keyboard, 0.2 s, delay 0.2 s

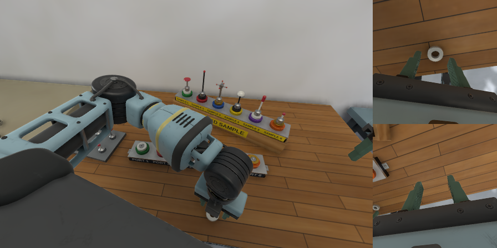R 474 341 217, 1 100 -1, 98 -1 -20, 51. L 79 471 135, 0 100 -1, 86 -1 -51, 55. Base. Head 24 45. Camera 519, 0 71 71, 100 0 0

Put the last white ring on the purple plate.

L> f13 s3
